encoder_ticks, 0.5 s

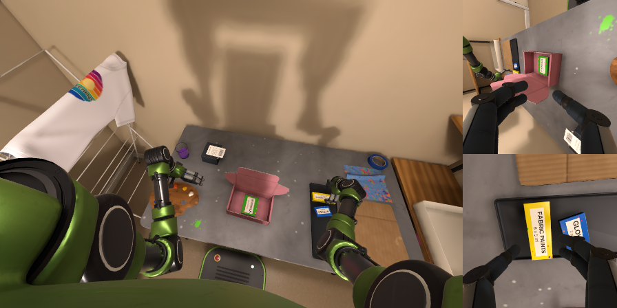R joints 28 18 57 28 -44 134, 565 -444 839, -1 0 -100, -100 -4 1, 59, tips 0 -39 145, 12 38 147, -12 37 146. L joints 25 -4 110 12 -107 -116, 411 244 1021, 0 -77 -64, 11 64 -76, 39, tips 0 29 145, 12 -27 146, -12 -28 146. Torso joints 791. Base. Camera 103 14 1785, 54 12 -83, 21 -98 0
2372,2253,2699,2366,1552,3575,59,0,-39,145,12,38,147,-12,37,146,2334,2007,3302,2182,833,726,39,0,29,145,12,-27,146,-12,-28,146,791,0,0,2048

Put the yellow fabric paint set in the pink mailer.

2374,2336,2452,2483,1688,3426,63,0,-40,145,12,39,147,-12,39,146,2335,2007,3302,2183,833,726,39,0,30,146,12,-27,146,-12,-28,146,791,0,0,2048
